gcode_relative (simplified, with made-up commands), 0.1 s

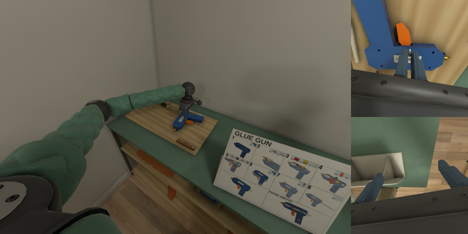R 644 -560 1167, 0 0 -100, 0 -100 0, 110. L 832 198 887, -1 0 -100, -95 30 1, 8. Base. Head 20 40. Camera 142 26 1479, 71 26 -65, 34 -94 0

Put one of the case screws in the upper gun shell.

T2 G91 G1 X21.3 Y1.4 Z0.3 A0.2 B0.1 C2.4 S5.1
